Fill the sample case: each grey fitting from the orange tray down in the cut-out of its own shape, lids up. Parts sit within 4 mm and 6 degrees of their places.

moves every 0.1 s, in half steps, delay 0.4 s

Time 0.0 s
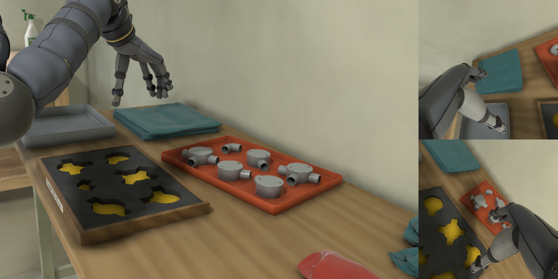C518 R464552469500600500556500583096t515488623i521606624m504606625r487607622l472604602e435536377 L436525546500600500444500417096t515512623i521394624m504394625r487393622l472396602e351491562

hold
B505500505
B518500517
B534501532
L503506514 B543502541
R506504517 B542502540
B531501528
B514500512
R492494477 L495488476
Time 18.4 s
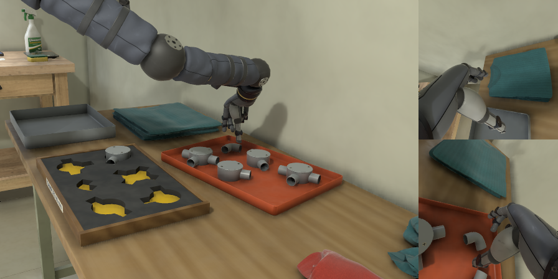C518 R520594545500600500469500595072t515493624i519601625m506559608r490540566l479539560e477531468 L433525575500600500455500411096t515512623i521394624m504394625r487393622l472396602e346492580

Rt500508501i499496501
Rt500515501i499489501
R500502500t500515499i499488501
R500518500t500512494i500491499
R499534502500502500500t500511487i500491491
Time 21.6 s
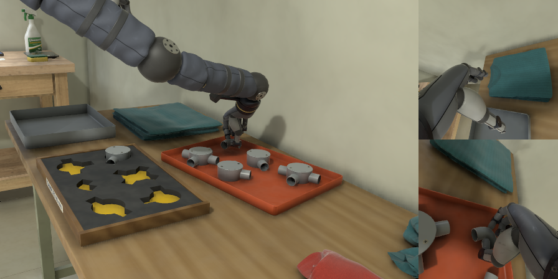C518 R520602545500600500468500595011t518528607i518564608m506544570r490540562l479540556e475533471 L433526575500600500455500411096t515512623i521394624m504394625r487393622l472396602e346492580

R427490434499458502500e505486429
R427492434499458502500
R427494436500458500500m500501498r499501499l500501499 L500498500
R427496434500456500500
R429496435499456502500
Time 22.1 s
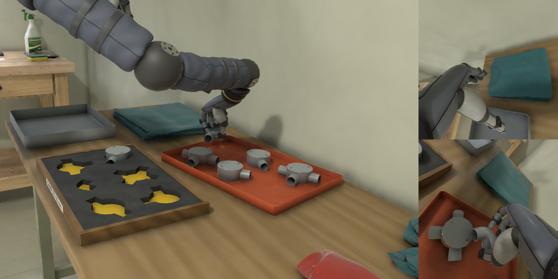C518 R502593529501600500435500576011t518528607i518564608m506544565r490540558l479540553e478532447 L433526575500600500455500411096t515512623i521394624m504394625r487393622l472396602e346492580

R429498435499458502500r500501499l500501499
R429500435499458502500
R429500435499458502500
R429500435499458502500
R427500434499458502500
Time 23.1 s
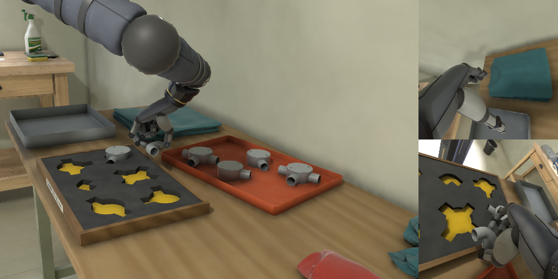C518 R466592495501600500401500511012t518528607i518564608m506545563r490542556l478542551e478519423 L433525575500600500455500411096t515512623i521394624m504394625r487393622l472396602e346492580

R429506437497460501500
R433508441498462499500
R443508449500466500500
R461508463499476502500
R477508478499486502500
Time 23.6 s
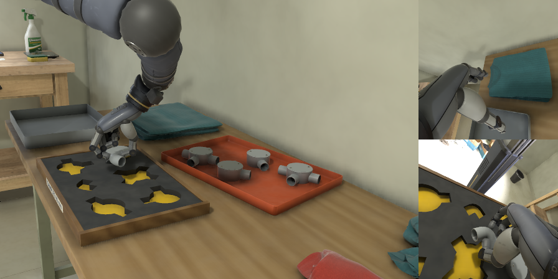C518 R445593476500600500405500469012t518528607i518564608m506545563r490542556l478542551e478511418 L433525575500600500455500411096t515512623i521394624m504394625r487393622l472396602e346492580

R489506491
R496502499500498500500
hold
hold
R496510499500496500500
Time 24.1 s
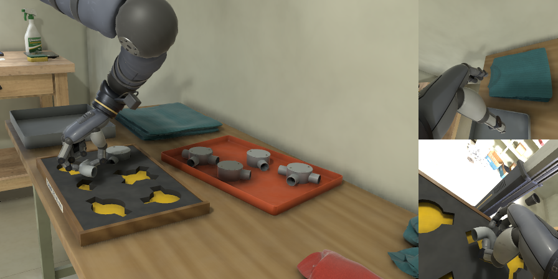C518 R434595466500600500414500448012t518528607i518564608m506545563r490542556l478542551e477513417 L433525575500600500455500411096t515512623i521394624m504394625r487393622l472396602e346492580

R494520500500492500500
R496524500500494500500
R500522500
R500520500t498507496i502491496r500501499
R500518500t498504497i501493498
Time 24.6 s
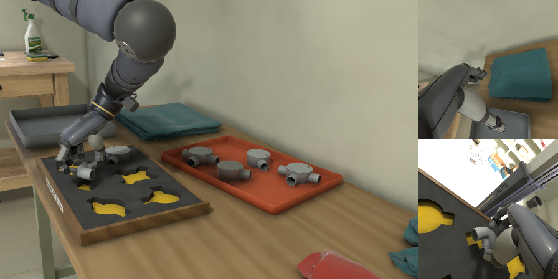C518 R432597466500600500417500445012t518528607i518564608m506545563r490542556l478542551e476516417 L433525575500600500455500411096t515512623i521394624m504394625r487393622l472396602e346492580

R501514503
R503510503
R502506501
hold
hold
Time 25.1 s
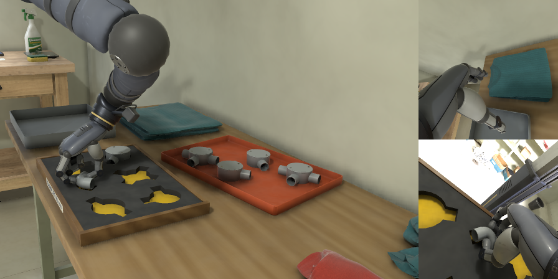C518 R433602466500600500417500444012t517528607i518564609m506545563r490543556l478542551e474520417 L433525575500600500455500411096t515512623i521394624m504394625r487393622l472396602e346492580

hold
Rt500502499i501496499
R500502500t499500500i500499500
Rt500498500i500502500
R500498500t500497500i500503499
R499486502t500495501i500505500
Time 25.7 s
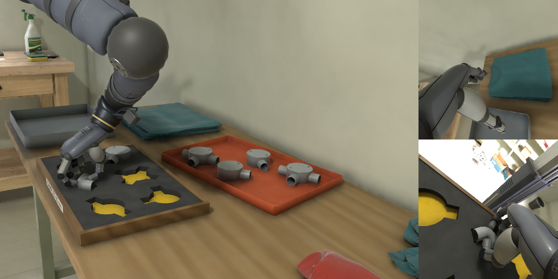C518 R433603466500600500417500444012t517528607i517564609m506545563r490543556l478542551e474521417 L433525575500600500455500411096t515512623i521394624m504394625r487393622l472396602e346492580

R499472502t499493500i499508500m500499503r500499502l500499501
R507450505t500496499i499506499m500499506r500498506l501497503
R516434513500502500500t500498499m500500507r500499504l500499504
R543442537500506500500m500500506r500497504l501498504
R568462560498510499500m500500506r500499505l500499506
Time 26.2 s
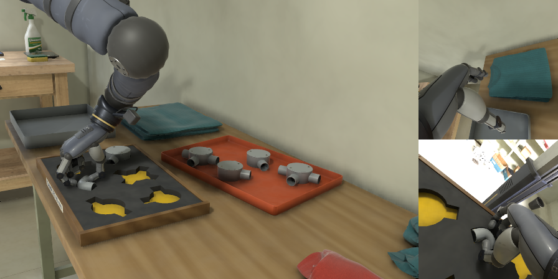C518 R433602466500600500417500444016t517525607i517567609m506545563r490543556l478542551e474520417 L433525575500600500455500411096t515512623i521394624m504394625r487393622l472396602e346492580

R583480572500510500500
R584490575500510500500
R585494573500510500500r500500502
R585498573500510500500r500500501
R585500573500510500500l501500500
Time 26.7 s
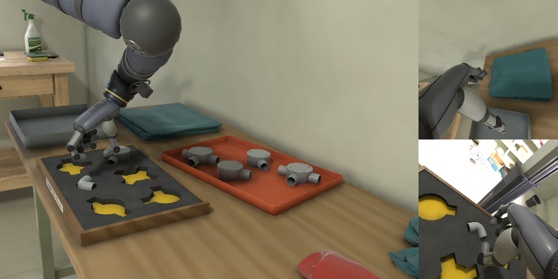C518 R442589474501600500415500448023t517521607i516573608m506544572r490539562l479539556e479513420 L433525575500600500455500411096t515512623i521394624m504394625r487393622l472396602e346492580

R583502572501510498500
R585506573501510498500e509520575
R585508573499510497500e514504583
R585510573499512497500e513498590
R583512572501512498500
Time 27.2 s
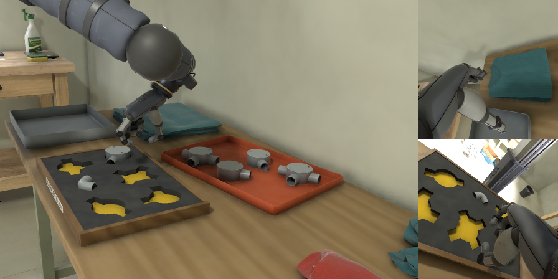C518 R467588495499600500410499457023t517521607i516573608m506544574r490540566l479539559e478527436 L433525575500600500455500411096t515512623i521394624m504394625r487393622l472396602e346492580

R577516566501510498500
R566520557501508498500
R545522538
R526520521501502496500
R511512509
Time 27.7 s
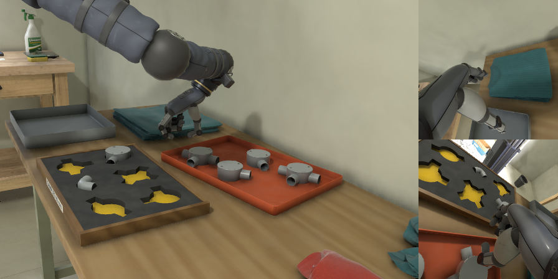C518 R489590515499600500406499466023t517521606i516573608m506544574r490540566l479539559e480528460 L433525575500600500455500411096t515512623i521394624m504394625r487393622l472396602e346492580

hold
hold
hold
hold
Rt500498504i500503506m499500505
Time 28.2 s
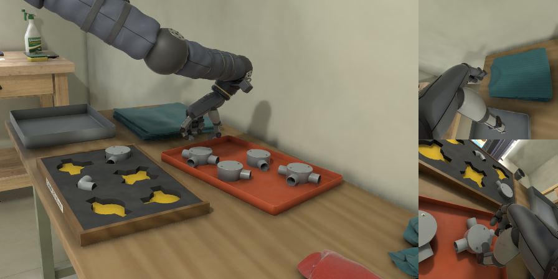C518 R498594522500600500405500469023t517521606i516573608m506544574r490540566l479539559e478528471 L433525575500600500455500411096t515512623i521394624m504394625r487393622l472396602e346492580

Rt501490513i501513515m499505523
Rt501479517i503525516m498528544
Rt500472512i505526510m499552544
Rt500477504i505515503m500551527
Rt498487500i505506500m503535508
Rt498495499i503502499m502518500
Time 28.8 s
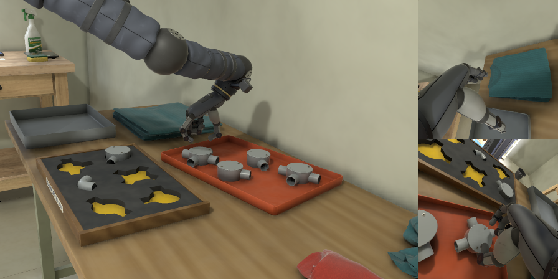C518 R498594522500600500405500469028t517518612i516578615m506543581r490540566l479539559e479528471 L433525575500600500455500411096t515512623i521394624m504394625r487393622l472396602e346492580

Ri502503499
hold
hold
hold
hold
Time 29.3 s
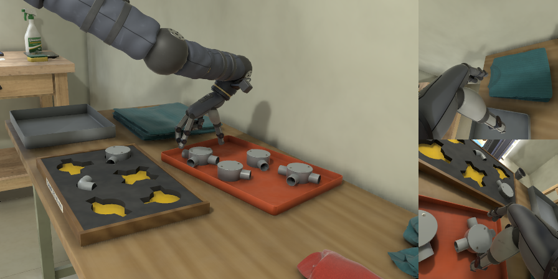C518 R498594522500600500405500469096t516489623i523604625m506602626r490540566l479539559e479528471 L433525575500600500455500411096t515512623i521394624m504394625r487393622l472396602e346492580

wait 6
R500502500t500503501i500497501m500498500
R498510499t500509501i500492501m500494500
R498518499
R500526500i500494500m500494500
R500526500498502499500t499502500i500499500m500498500
R500520500t500509502i500495501m500494501r500501499l500500499
R500512500500500500500t500501500i500499500m500498500r500500501l500500501
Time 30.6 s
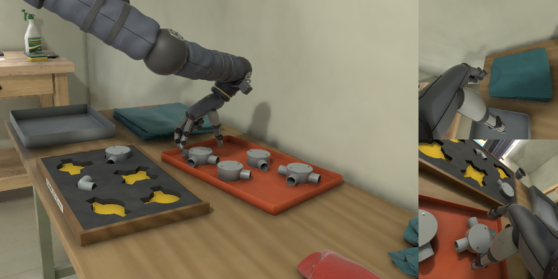C518 R498596522500600500405500469090t516495624i524599625m506601625r490540566l479539559e478529472 L433525575500600500455500411096t515512623i521394624m504394625r487393622l472396602e346492580

Rt500499500r500500501
Rl500500501
R499500502
hold
hold
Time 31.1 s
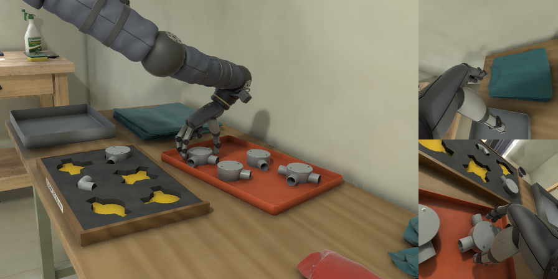C518 R498601522500600500405500470081t515500625i524595626m506596625r490540566l479539560e477530474 L433525575500600500455500411096t515512623i521394624m504394625r487393622l472396602e346492580

R500500500t500503500i500495500m500495500
R498502499t500511500i500488500m500488500
Rt500511500i500488500m500488500
Rt500510500i500488500m500488500
Rt500510500i500495500m500490500
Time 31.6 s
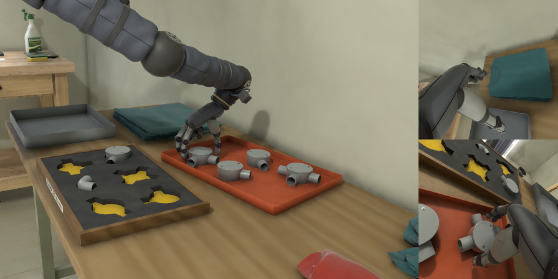C518 R498601522500600500405500470084t515497625i524596625m506597625r490540566l479539560e477530474 L433525575500600500455500411096t515512623i521394624m504394625r487393622l472396602e346492580

Rt500498500i499500500m500495500
Rt500506500i499498500m500499500r500500499l500500499
R501498498t501514499i499493500m500496499r500500497l501500497
R501488498t501523498i500490499m500493498
R498474499500502500500t501520498m500491498r500500497
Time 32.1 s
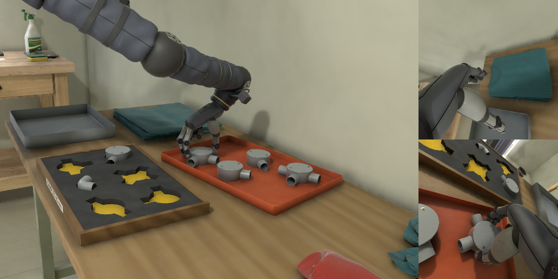C518 R497601522500600500405500470061t515507625i523583625m506582625r490540566l479539560e477530474 L433525575500600500455500411096t515512623i521394624m504394625r487393622l472396602e346492580

R492456493500514500500t501521498i499488499m500489498r500500497l501500497
R484442481500528500500r500500497
R464446460500544500500r500500497
R446462441502558501500t501522497r500500497l500500498e512484358
R437476431501564503500
R435484431501562503500r500501497l500501498
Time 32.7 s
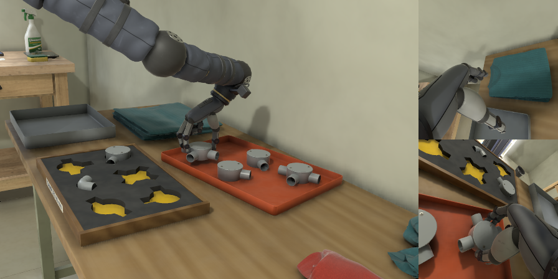C518 R497595521500600500403500477057t515509625i524582625m506582625r490540562l479539556e479529465 L433525575500600500455500411096t515512623i521394624m504394625r487393622l472396602e346492580

R434492434502560501500e507402371
R435496437502560501500e518352402
R435500437501560503500r499501499l500501499e522320444
R436504440501558503500e518320492
R440508441499556502500e510356513
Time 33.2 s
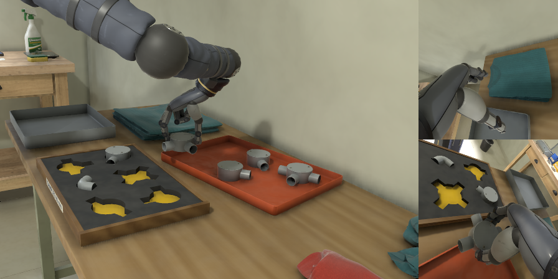C518 R484587507501600500403501523057t515509625i524581626m506582625r491540559l479539553e480523435 L433525575500600500455500411096t515512623i521394624m504394625r487393622l472396602e346492580

R450512443500554500500r500501499l500501499
R460514449501546498500
R474516464501532498500
R486512481500518500500
R494506493
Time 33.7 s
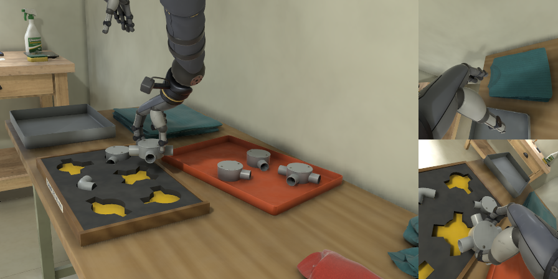C518 R466587491499600500428500569057t515509624i524581626m506582625r490541557l479541552e485482423 L433525575500600500455500411096t515512623i521394624m504394625r487393622l472396602e346492580

hold
hold
hold
R500508500
R499518502500502500500
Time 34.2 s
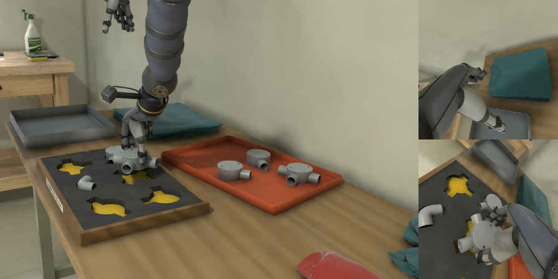C518 R460590483500600500448500585057t515509624i524581626m506582625r490542556l478542551e483476421 L433525575500600500455500411096t515512623i521394624m504394625r487393622l472396602e346491580

R499526504
R499526502
R500522500
R500518500
R500516500
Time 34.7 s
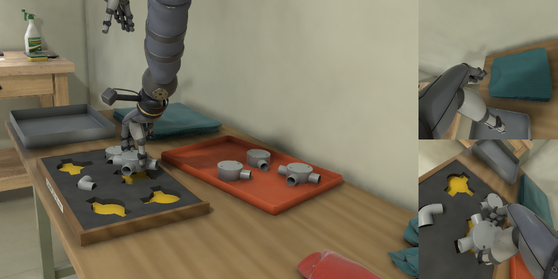C518 R460592483500600500448500585057t515509624i524581626m506582625r490542556l478542551e484478421 L433525575500600500455500411096t515512623i521394624m504394625r487393622l472396602e346491580

R500514500
R500508500
hold
hold
R500500500t502516499i499491499m500492499r500501500
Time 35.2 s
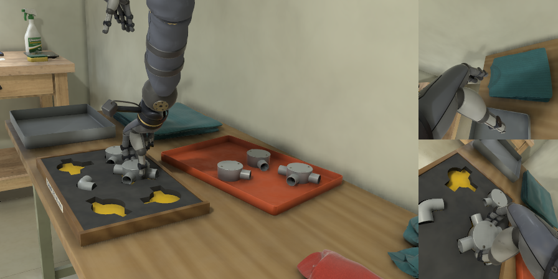C518 R460598484500600500448500586057t515509624i524581626m506582625r490542556l478542551e484484421 L433525575500600500455500411096t515512623i521394624m504394625r487393622l472396602e346491580

R500502500t500505500i500497500m500497500
Rt500499500i500501500m500501500r500499500
Rt500498500i500502500m500502500r500499500
Rt500497500i500504500m500504500
R498498499t500496500i500504500m500504500
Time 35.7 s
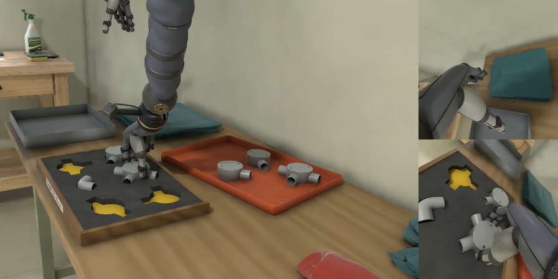C518 R460599484500600500448500586058t516509625i524581626m506582625r490542556l478542551e484485421 L433525575500600500455500411096t515512623i521394624m504394625r487393622l472396602e346491580

R498490499t500493500i500509500m500509500r500500503l500500503
R500478500t500495500r500499503l500499503
R500460504r500499507l501498506
R499442513l500499504e494454498
R499430530l500500503
R499426545r500500502l500500502
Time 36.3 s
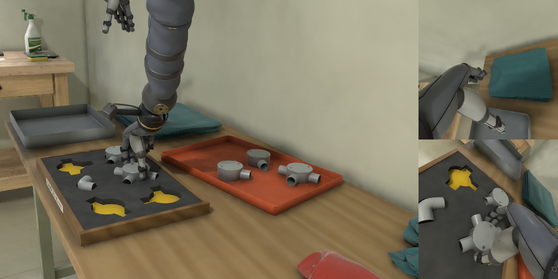C518 R460598484500600500448500586070t515503625i524588626m506588626r490541557l478542551e484485421 L433525575500600500455500411096t515512623i521394624m504394625r487393622l472396602e346491580

R496440552t500501500r500500502
R497456555
R498474542r500500502l500500501
R500486526
R499494513l500499501
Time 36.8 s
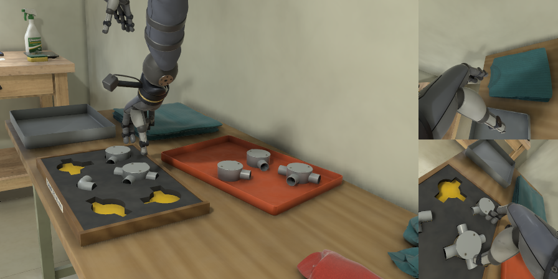C518 R460583489500600500448500586078t515500625i524593626m506593625r490540564l478540557e483472423 L433525575500600500455500411096t515512623i521394624m504394625r487393622l472396602e346492580

hold
hold
hold
hold
R503500503
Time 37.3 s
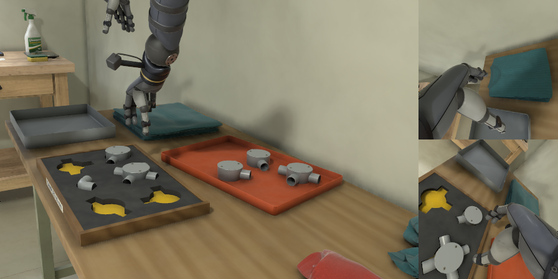C518 R459576499500600500448500586077t515501625i524593626m506593625r490540566l478540559e485468429 L433525575500600500455500411096t515512623i521394624m504394625r487393622l472396602e346492580

R511498511503502499500
R521496522503502497500
R535494531506504496500e501522492
R549492539506506496500e500534478
R565490548509510495500e500546478
R580486552508516490500e499552480
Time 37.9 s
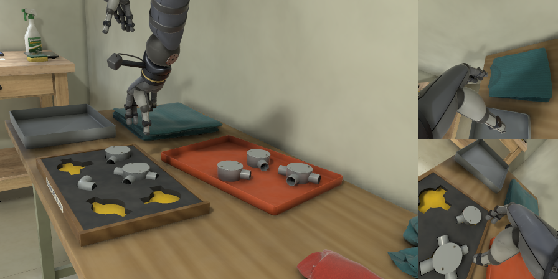C518 R460576500500600500449500586077t515501625i524593626m506593625r490540566l478539560e485469429 L433525575500600500455500411096t515512623i521394624m504394625r487393622l472396602e346492580

R595482553507522488500e497562480
R613478552507530488500
R626476545504538489500
R639472535504546489500
R648472523504556489500e492580503
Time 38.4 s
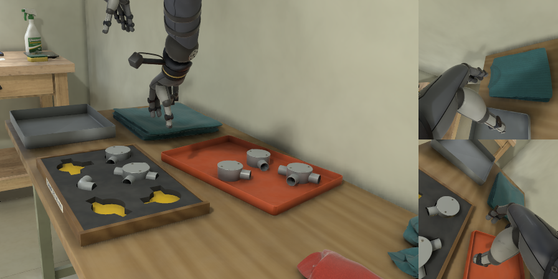C518 R478573512507600507457497590077t515501625i524593626m506593625r490540566l478539559e485482424 L433525575500600500455500411096t515512623i521394624m504394625r487393622l472396602e346491580

R652474508506564491500e490580509
R650480492505572498500e489580517
R643486476506578500500e487578523
R632496463507580505500e486574529
R615508450508580507500e485570533
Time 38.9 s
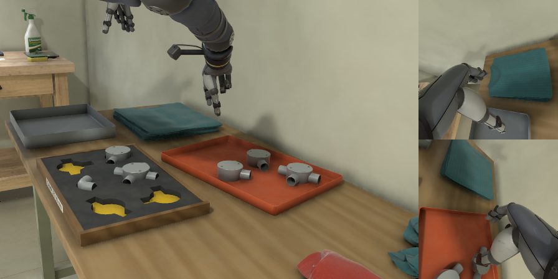C518 R514567522518598505497495600077t515501625i524593626m506593625r490540566l478539560e483503423 L433525575500600500455500411096t515512623i521394624m504394625r487393622l472396602e346491580

R595518446507578509500e483564536
R574528444506574511500e484556539
R556532447506568511500e485548537
R538536453504558510500e486540535
R527534461504548510500e487532532
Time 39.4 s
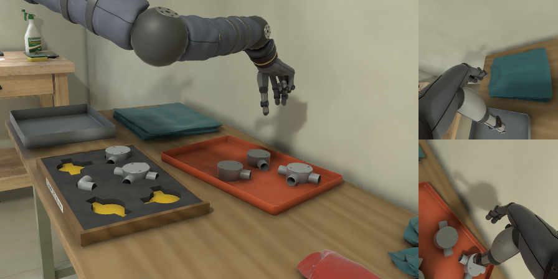C518 R547565514515599500558491581077t515501625i524593626m506593625r490540566l478539560e480519429 L433525575500600500455500411096t515512623i521394624m504394625r487393622l472396602e346492580

R516528470503538508500e492524525
R508520480500526506500e495514517
R502512490499514502500e498508510
R500504496500506500500e499504504
hold
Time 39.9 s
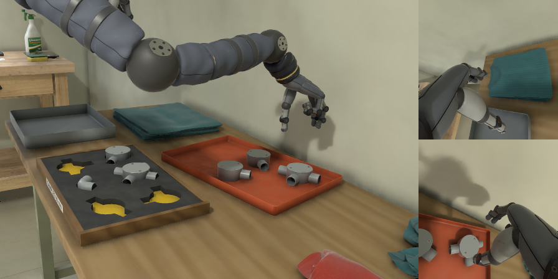C518 R560574501503600500594497535077t515501625i524593626m506593625r490540566l478539559e476531439 L433525575500600500455500411096t515512623i521394624m504394625r487393622l472396602e346491580

R500498500
hold
R500502500
R500514500
R497532501
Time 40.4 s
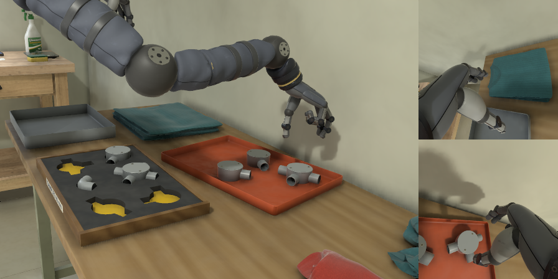C518 R561577498500600500598500522077t515501625i524593626m506593625r490540566l478539560e475533441 L433525575500600500455500411096t515512623i521394624m504394625r487393622l472396602e346491580

R499558502
R500576500
R500566500
R500544500
R500520500
hold
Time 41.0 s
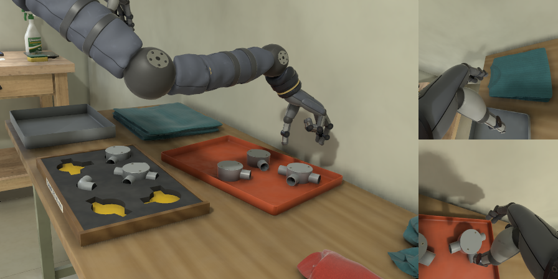C518 R561586498500600500598500522077t515501625i524593626m506593625r490540566l478539559e474537444 L433525575500600500455500411096t515512623i521394624m504394625r487393622l472396602e346491580

hold
hold
R498508499
R498518499
R497526501
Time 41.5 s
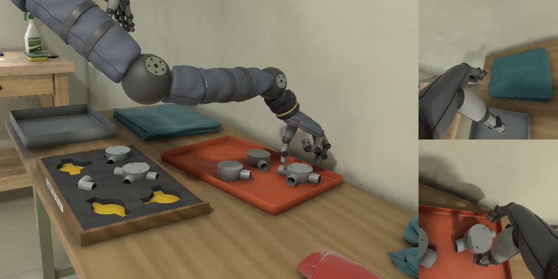C518 R561594498500600500598500522077t515501625i524593626m506593625r490540566l478539559e473538446 L433525575500600500455500411096t515512623i521394624m504394625r487393622l472396602e346491580

R499524502
R498520499
R498514499
hold
hold
